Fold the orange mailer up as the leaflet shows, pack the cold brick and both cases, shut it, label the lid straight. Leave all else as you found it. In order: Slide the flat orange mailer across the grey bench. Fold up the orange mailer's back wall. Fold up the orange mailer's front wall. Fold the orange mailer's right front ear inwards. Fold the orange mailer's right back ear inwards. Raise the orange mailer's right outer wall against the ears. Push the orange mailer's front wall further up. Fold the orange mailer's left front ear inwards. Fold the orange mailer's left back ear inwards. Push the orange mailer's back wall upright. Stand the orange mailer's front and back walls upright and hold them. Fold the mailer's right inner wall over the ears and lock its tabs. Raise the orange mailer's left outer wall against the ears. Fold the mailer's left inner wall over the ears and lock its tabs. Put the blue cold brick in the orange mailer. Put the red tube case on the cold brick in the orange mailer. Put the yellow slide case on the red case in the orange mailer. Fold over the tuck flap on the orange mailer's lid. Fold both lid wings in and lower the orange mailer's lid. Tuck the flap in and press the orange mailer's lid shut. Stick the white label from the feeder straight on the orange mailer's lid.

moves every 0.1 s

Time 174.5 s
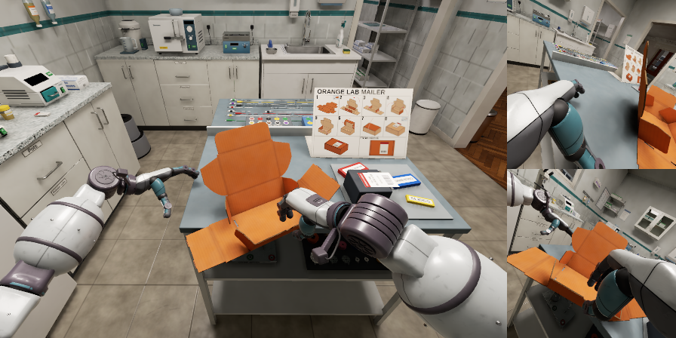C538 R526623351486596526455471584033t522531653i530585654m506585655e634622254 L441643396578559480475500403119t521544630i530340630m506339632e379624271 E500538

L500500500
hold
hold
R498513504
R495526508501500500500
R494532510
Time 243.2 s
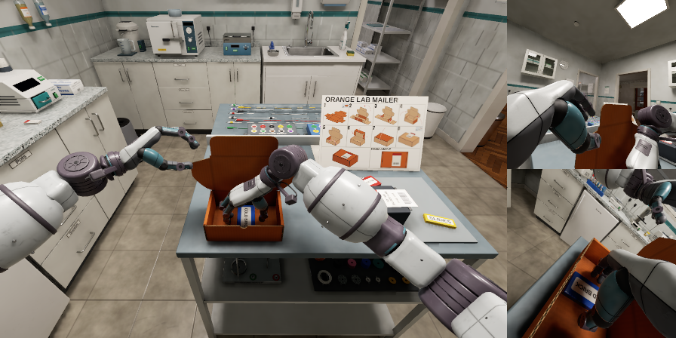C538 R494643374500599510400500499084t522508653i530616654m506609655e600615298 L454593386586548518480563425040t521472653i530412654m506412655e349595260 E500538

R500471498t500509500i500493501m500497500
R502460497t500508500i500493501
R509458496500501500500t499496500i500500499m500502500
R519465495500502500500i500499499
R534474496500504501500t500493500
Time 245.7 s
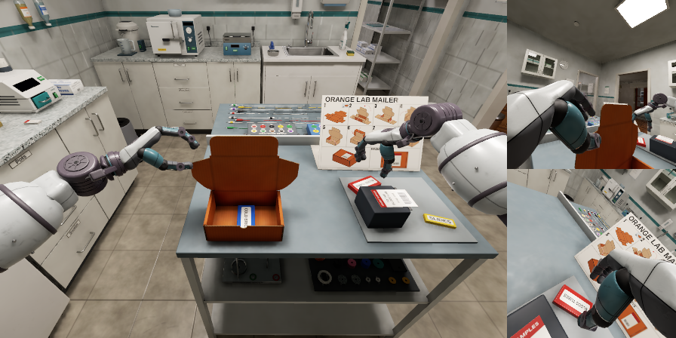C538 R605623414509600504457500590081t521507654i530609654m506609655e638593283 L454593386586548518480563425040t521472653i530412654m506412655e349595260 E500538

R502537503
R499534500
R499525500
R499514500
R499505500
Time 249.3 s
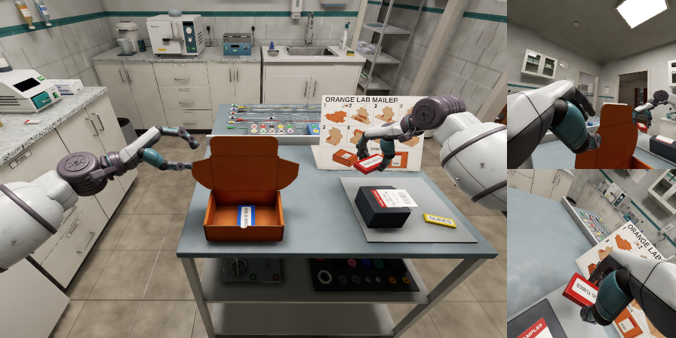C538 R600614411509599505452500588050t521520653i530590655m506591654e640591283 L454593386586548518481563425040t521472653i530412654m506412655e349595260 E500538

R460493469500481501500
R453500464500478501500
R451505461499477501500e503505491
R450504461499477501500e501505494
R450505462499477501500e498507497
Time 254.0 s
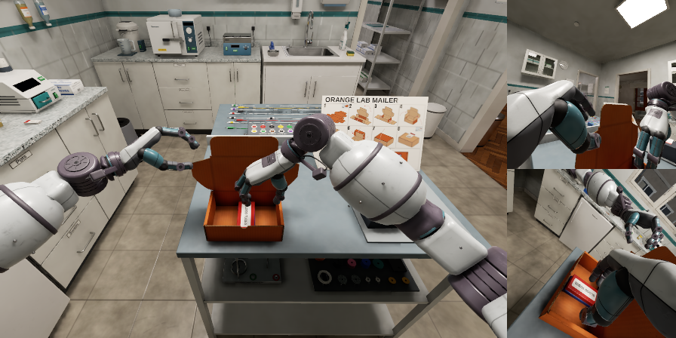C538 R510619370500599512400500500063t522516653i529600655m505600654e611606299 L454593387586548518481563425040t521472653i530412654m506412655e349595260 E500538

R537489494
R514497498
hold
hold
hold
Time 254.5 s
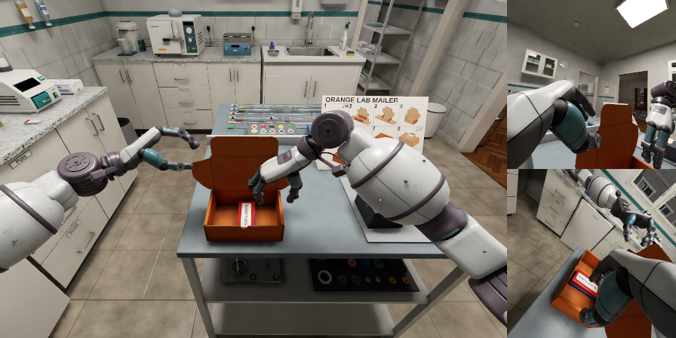C538 R516617369500599511400500500063t522516653i529600655m505600654e618604296 L454593387586548518481563425040t521472653i530412654m506412655e349595260 E500538

hold
R502500499
hold
hold
R500500500
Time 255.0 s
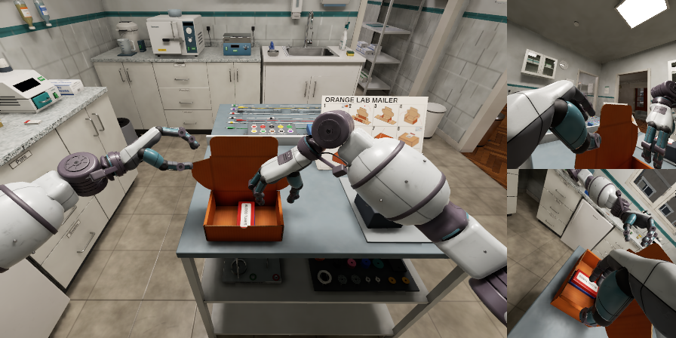C538 R517617369500599511400500500063t522516653i529600655m505600654e618604296 L454593387586548518481563425040t521472653i530412654m506412655e349595260 E500538

hold
hold
R526500500500509501500t500501500i500499500
R551500500500518502500t500505500i500497500m501498500
R565499500500522502500t500501500i500498500m501499500
R564499500500523501500t500503500i500498500m500499500
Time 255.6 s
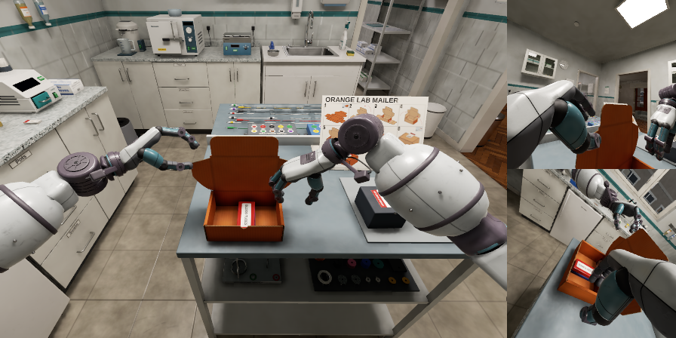C538 R533617369500599511402498521059t522519653i529598655m506599654e630603285 L454593387586548518481563425040t521472653i530412654m506412655e349595260 E500538

R562500501500524501500t499500500m500498500
R560500502500524500500
R561499502499525500500m500499500
R562498502499525500500
R562499502500526499500e530478465
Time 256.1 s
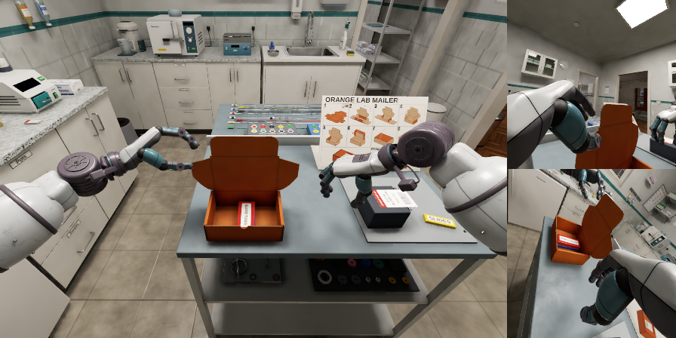C538 R567616370503600508421497562058t521519653i529597655m506597654e649596264 L454593387586548518481563425040t521472653i530412654m506412655e349595260 E500538

R562500502500526499500
R561499502500526499500
R561499503500525499500
R561499503500525499500
R562499503499526499500
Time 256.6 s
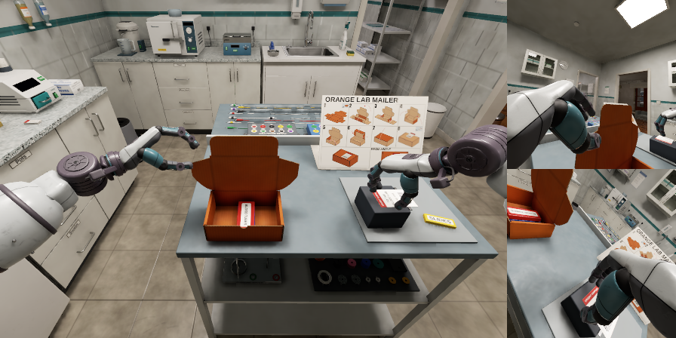C538 R599616371507600505458498591058t521519653i529597655m506597654e661584247 L454593386586548518481563425040t521472653i530412654m506412655e349595260 E500538

R562499503499526498500
R562500503500526498500
R562499503500526499500
R561500502500526499500
R558504502499524498500
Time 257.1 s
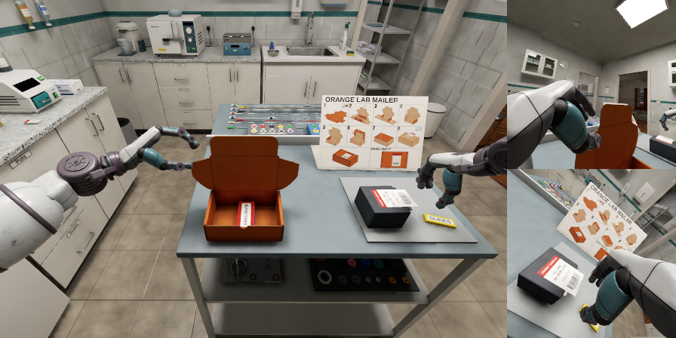C538 R632615372509600500505499600058t521519653i529597655m506597654e666576239 L454593387586548518481563425040t521472653i530412654m506412655e349595260 E500538

R551509502499522498500
R538517502500516499500
R525526501500510499500
R512534501500505499500
R503537500500502499500
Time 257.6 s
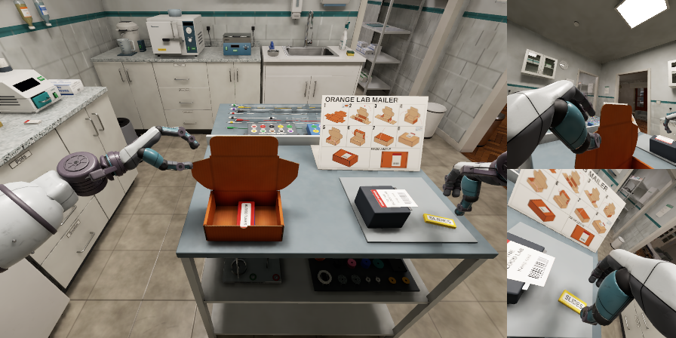C538 R650625373509600497531500595058t521519653i529597655m506597654e666578237 L454593387586548518480563425040t521472653i530412654m506412655e349595260 E500538

R499534500e497510499
R499525500
R499513500
hold
R500500500
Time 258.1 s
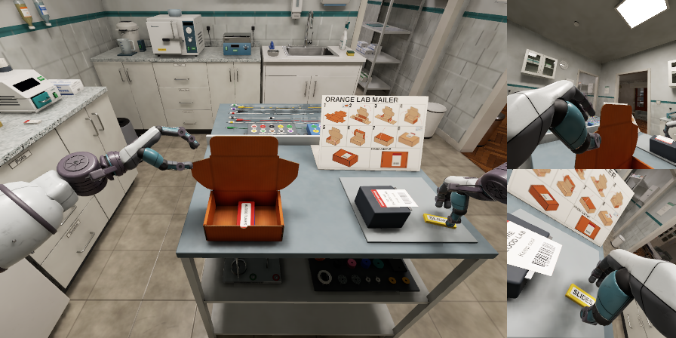C538 R650636373510599497531500595058t521519653i529597655m506597654e665581237 L454593386586548518480563425040t521472653i530412654m506412655e349595260 E500538

hold
hold
hold
R499499500
R499499501
hold
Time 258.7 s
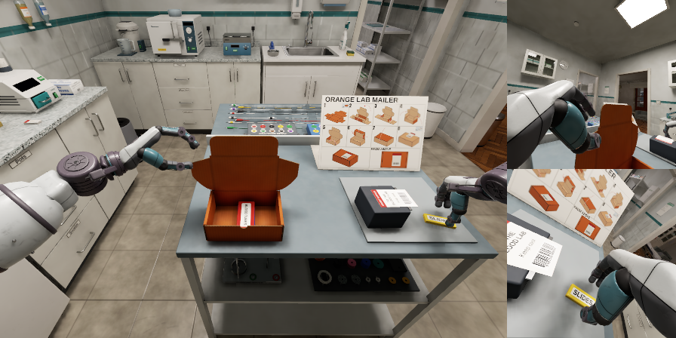C538 R650636373510599497531500595058t521519653i529597655m506597654e664581237 L454593386586548518480563425040t521472653i530412654m506412655e349595260 E500538

hold
hold
R499508500t500503500i500496500m500497500
R499515499t500505500i500494500m500495500
R499518499i500494500m500495500
R500513500t500504500i500494500m500495500
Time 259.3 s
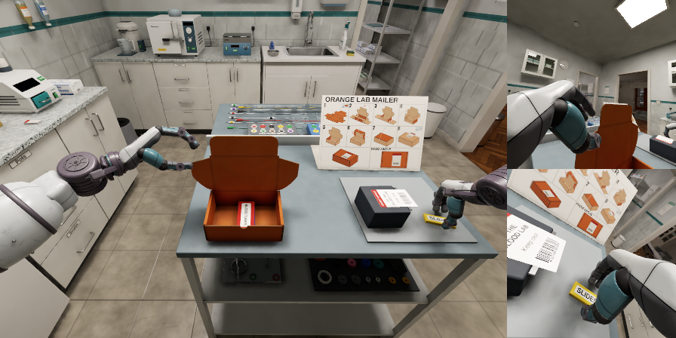C538 R650640373510599497531500595049t521523653i529591655m506593654e664583237 L454593386586548518480563425040t521472653i530412654m506412655e349595260 E500538

R500508500t500504500i500493500m500495500
Rt500504500i500494500m500495500
Rt500504500i500493500m500495500
Rt500505500i500493500m500495500
Rt500505500i500493500m500495500
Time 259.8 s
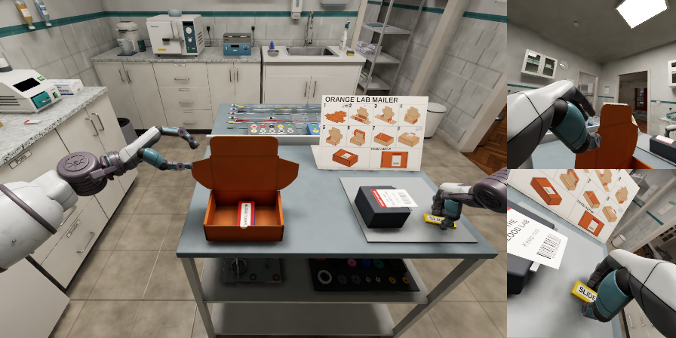C538 R650642373510599497531500595034t521529653i529581655m506585654e663584237 L454593386586548518480563425040t521472653i530412654m506412655e349595260 E500538

Rt500505500m500495500
Rt500500499i500499499m500495500
Rm500495500
Rt500503500i500496499m499500500
Rt501510499i500493499m500500499
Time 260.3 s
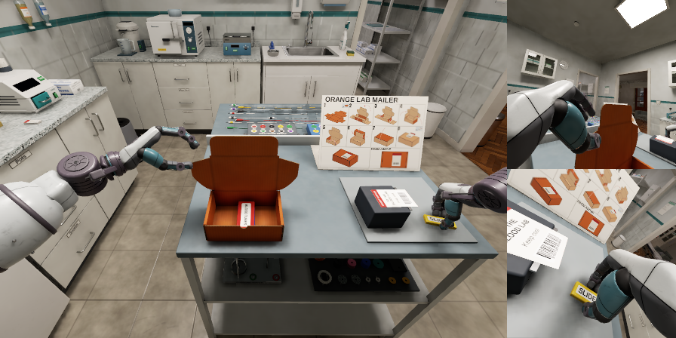C538 R650642373510599497531500595031t521528653i529579655m506579655e663584237 L454593386586548518480563425040t521472653i530412654m506412655e349595260 E500538

Rt501516497i500490497m500498498
Rt502520495i500487496m501495498
hold
Rt502518496m500496499
R500500500
R500496500t502514497i500489497m500498499
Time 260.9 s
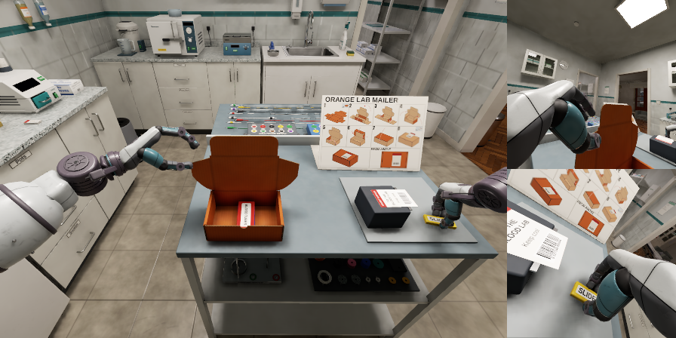C538 R650642373510599497531500595026t521532653i530578655m506578653e663584237 L454593386586548518480563425040t521472653i530412654m506412655e349595260 E500538

R500491500t501509498i500492498m500499500
R500485500t501502500i500496499m500501501
R501475501t501502500
R501462501t500502500i500498500m500499500
R499454500t500504499i500497499m500498499
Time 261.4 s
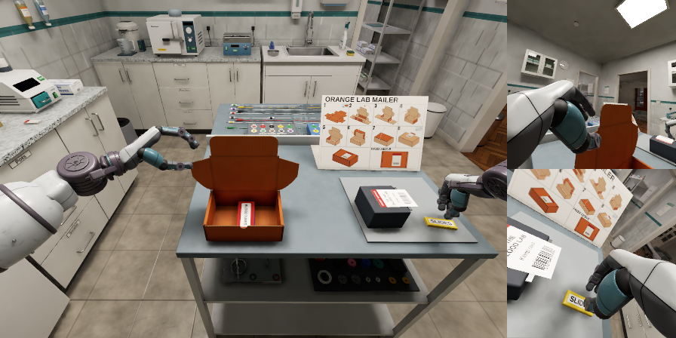C538 R650631373510599497531500595015t522539652i530572653m506578654e665580237 L454593386586548518480563425040t521472653i530412654m506412655e349595260 E500538

R494454500499498500500t500499501i500501501m500498500
R489460500499495500500t500500502i500500502m500497501
R477471499500490500500t500501501m500497501
R479485499500491500500t500504500i500495500m500496500
Rt500505500i500493499m500495500
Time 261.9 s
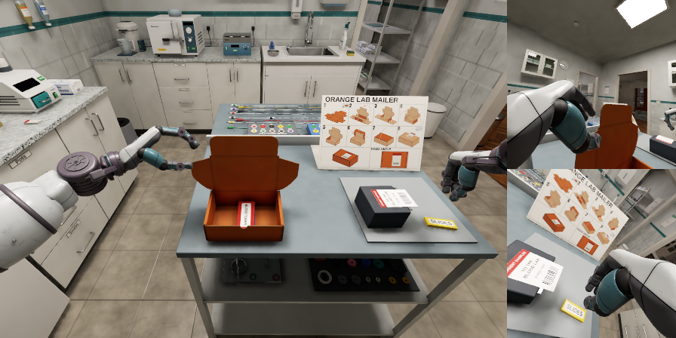C538 R642613373511599498521500598010t522541653i530570655m506573654e666575239 L454593386586548518481563425040t521472653i530412654m506412655e349595260 E500538

Rm500495500
R500500500500500500500t500504500i500497500m500495500
R500500500i500501500m500498500
R501503499t500497500i500509500m500506500
R503509499501500501500t499492500i500514501m500510500
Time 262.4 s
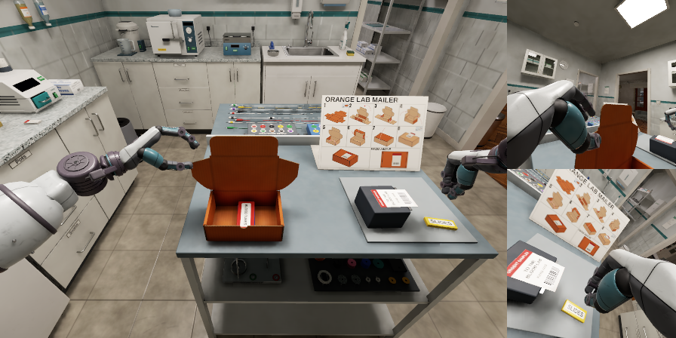C538 R642613373511599498520500598000t522546653i530565654m506568654e666575239 L454593386586548518480563425040t521472653i530412654m506412655e349595260 E500538

R505513498t500489500i500514500m500512500
R506514498501500502500t500489500i500512500m500511500
R505514498502500502500t500489500i500510500m500511500
R505514498t500489500i500511500m500511500
R504514498501500501500t500489500i500510500m500510500
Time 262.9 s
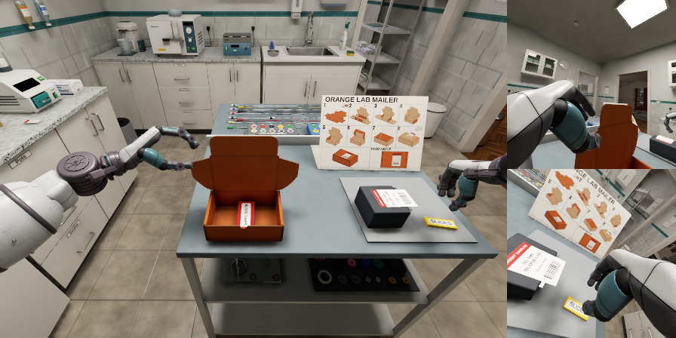C538 R645621372509600500520498598038t521529653i530588655m506588654e667574235 L454593386586548518480563425040t521472653i530412654m506412655e349595260 E500538

R504514498501500502500t500493500
R505514498502500502500
R505513498
R505513498501500501500
R505514498501500501500
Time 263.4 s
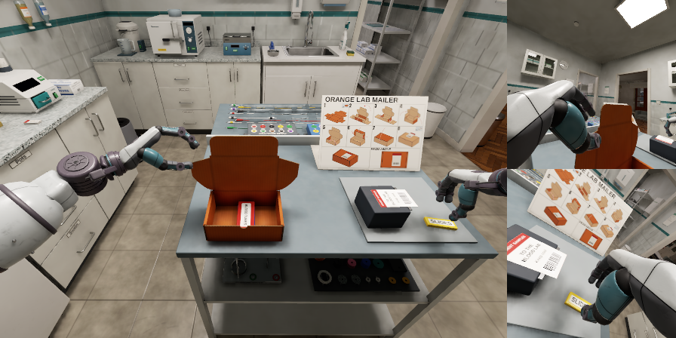C538 R647628371506600503520496598052t521522653i530594655m506594654e668574232 L454593386586548518480563425040t521472653i530412654m506412655e349595260 E500538

R505515498502500501500
R505514498502500501500
R505513498501500502500
R504513498501500502500
R503510499
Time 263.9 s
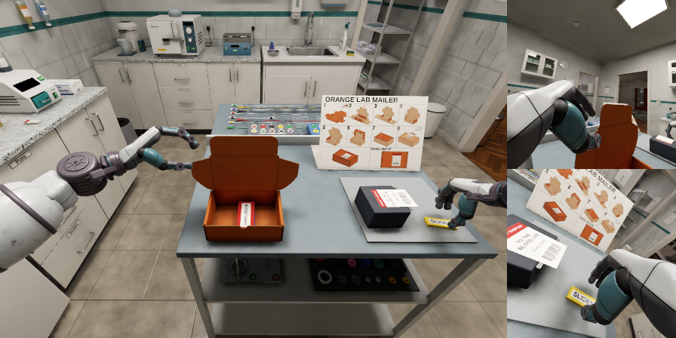C538 R649635370503600505520495598052t521522653i530594655m506594654e668574229 L454593386586548518480563425040t521472653i530412654m506412655e349595260 E500538

R502505499
hold
R500500500
hold
R500504500
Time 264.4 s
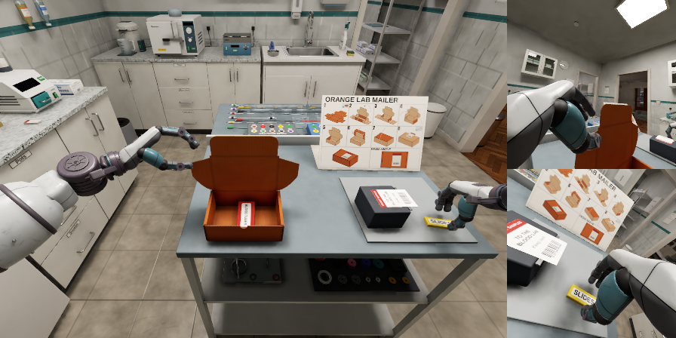C538 R650637370503600505520494598052t521522653i530594655m506594654e668574229 L454593386586548518480563425040t521472653i530412654m506412655e349595260 E500538

R499509500500499500500
R499513500
R499513501500499500500
R499512501
R499511500
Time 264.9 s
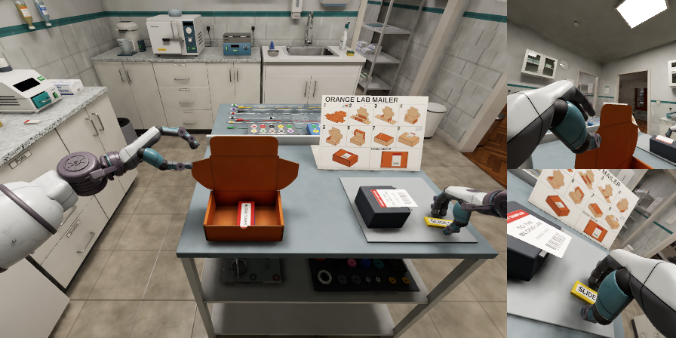C538 R649643370503600505519494598052t521522653i530594655m506594654e667578229 L454593386586548518480563425040t521472653i530412654m506412655e349595260 E500538

R500508499
hold
R501507500
hold
hold
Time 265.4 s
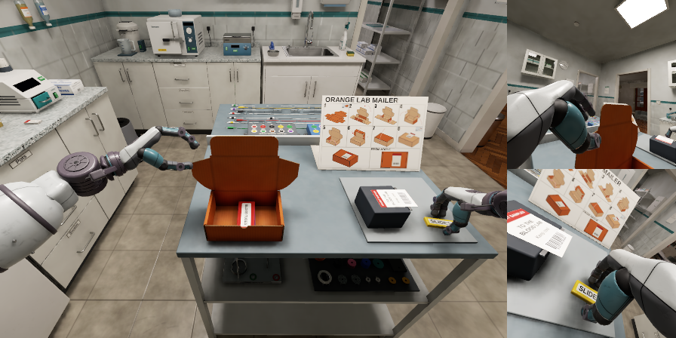C538 R650643370503600505519495598051t521523653i530594655m506594654e667578230 L454593387586548518481563425040t521472653i530412654m506412655e349595260 E500538

R501506500500500501500t500504500i500496500m500496500
R501504501499500502500t500505500i500495500m500495500
R501503501499500501500i500495500
Ri500495500m500495500
R501503501500500500500i500495500m500495500
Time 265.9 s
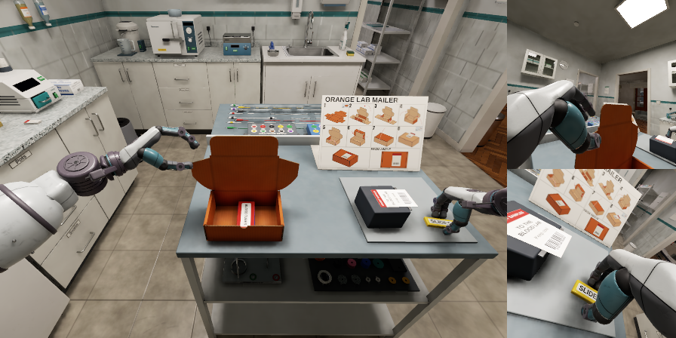C538 R649643370501600502519498598043t521524653i530587655m506587654e667578230 L454593387586548518481563425040t521472653i530412654m506412655e349595260 E500538

Rt500505500i500495500m500495500
Ri500495500m500495500
Rt500506500i500495500m500495500
Rt500506500i500495500m500495500
Rt500507500i500495500m500495500
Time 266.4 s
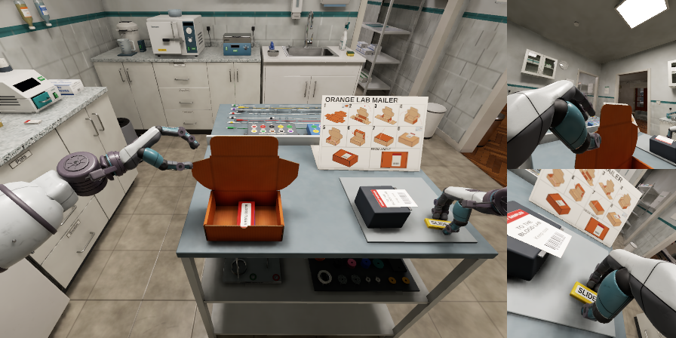C538 R650643370500600502519498598034t521525654i530579655m506579654e667579231 L454593387586548518481563425040t521472653i530412654m506412655e349595260 E500538

Rt500508500i500494500m500495500
Rt500509499i500494500m500495500
Rt500507499i500499500m500500499
Rt501513498i500496498m500499499
Rt501519496i500492497m500497498
Rt502521495i500490496m500495498
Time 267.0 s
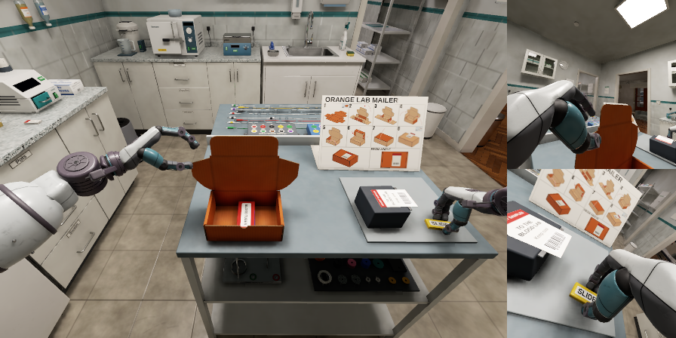C538 R650643370500600502519498598030t521526654i530576655m506577654e667579231 L454593387586548518481563425040t521472653i530412654m506412655e349595260 E500538

hold
R500501501t502520496i499490497
R500497501
R501492501
R501488500
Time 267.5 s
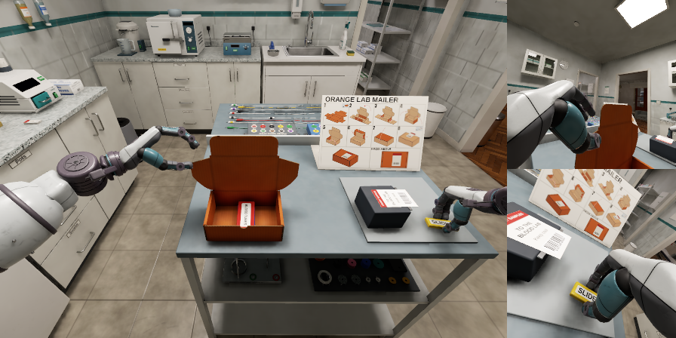C538 R649642370500600502519498598029t521528653i530577655m506577654e667578230 L454593386586548518480563425040t521472653i530412654m506412655e349595260 E500538

R500485500
R499483500
R500486500
R500493500
hold
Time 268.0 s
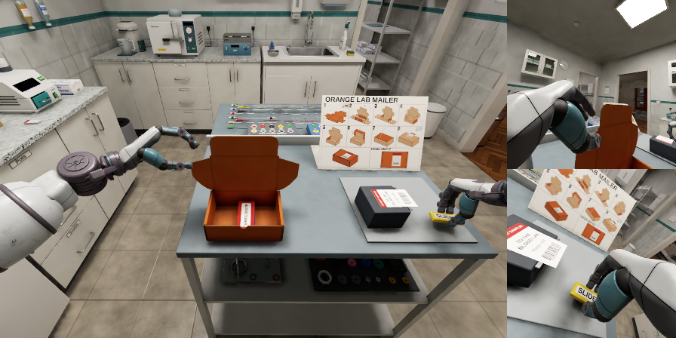C538 R649635370501600502519497598029t521528653i530577655m506577654e668574230 L454593386586548518481563425040t521472653i530412654m506412655e349595260 E500538

hold
R501497500
R500479500
R499460500
R493453500500497500500
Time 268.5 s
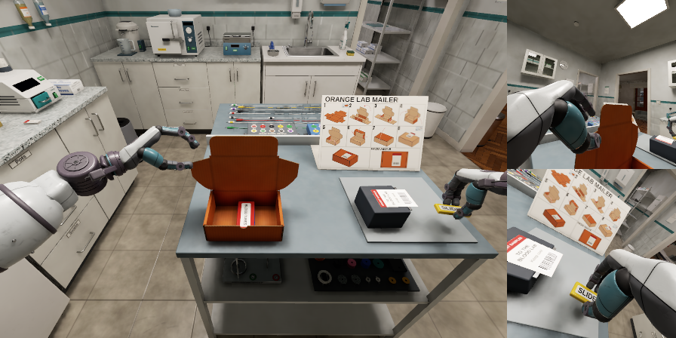C538 R649624370501600503519497598029t521528653i530577655m506577654e669570230 L454593386586548518480563425040t521472653i530412654m506412655e349595260 E500538

R485461499500494500500
R474472500500489500500
R463482500501485499500
R451492500501480499500t501518496i500488496m501494498
R443498500500477499500
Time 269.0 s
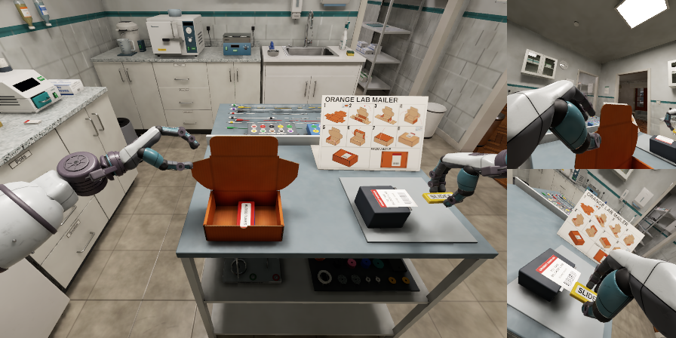C538 R630613370502600504492496600029t521528653i530577655m506578654e669569233 L454593387586548518480563425040t521472653i530412654m506412655e349595260 E500538

R439502499500475499500
R438503499501474499500
R438504499501474499500
R438503500501475500500
R438503500501475500500
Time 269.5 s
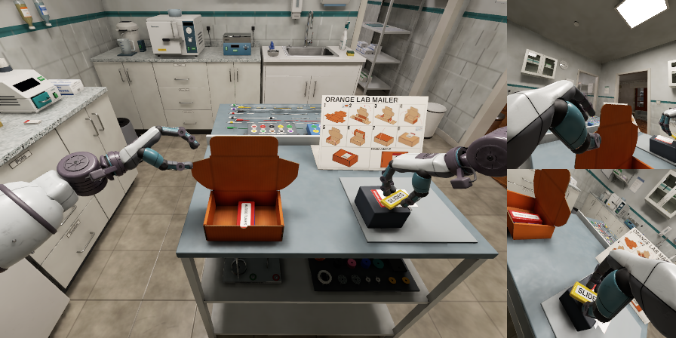C538 R598614369502600507448495585029t521528653i530577655m506578654e662583244 L454593386586548518480563425040t521472653i530412654m506412655e349595260 E500538

R438503499500474499500
R438503499500474499500
R438503500501475499500
R438503499501475499500
R438502499501476499500
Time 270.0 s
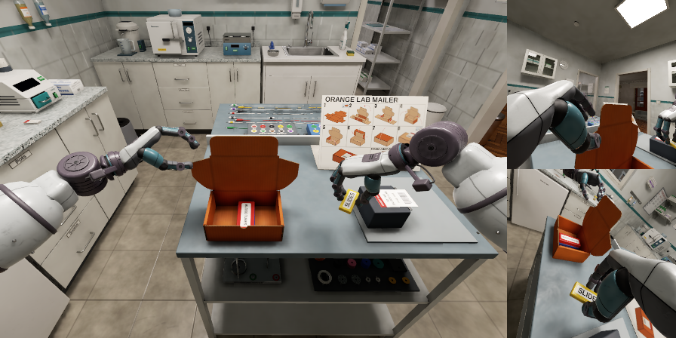C538 R565616369502600510415496552029t521528653i530577655m506578654e650595263 L454593386586548518480563425040t521472653i530412654m506412655e349595260 E500538

R439502500500478499500e469514540
R440503501500480500500e467512540
R441503502500482500500
R441504502500485500500
R442503503500488500500
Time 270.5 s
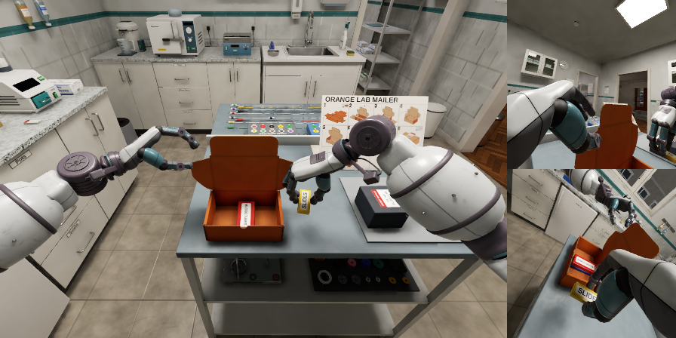C538 R533617370500599510402498521029t521528653i530577655m506578654e632603283 L454593386586548518480563425040t521472653i530412654m506412655e349595260 E500538

R443504504500490500500
R443504504500491501500
R443504505499492501500
R443505505499492500500
R446508505500492500500
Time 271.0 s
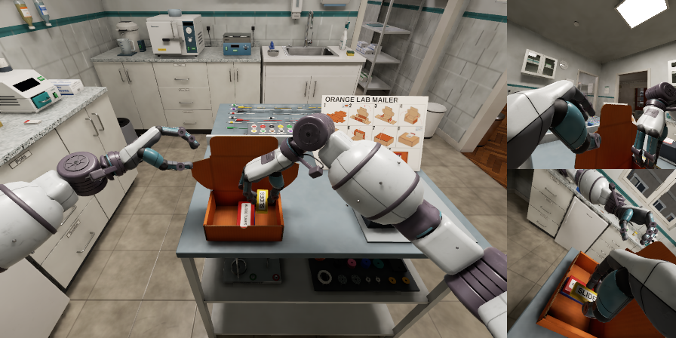C538 R503620372498600508400498505029t521528653i530577655m506578654e610607300 L454593386586548518480563425040t521472653i530412654m506412655e349595260 E500538

R458515504500494501500
R473523503499496501500
R488528502498498500500
R497530502498500500500
R501526501
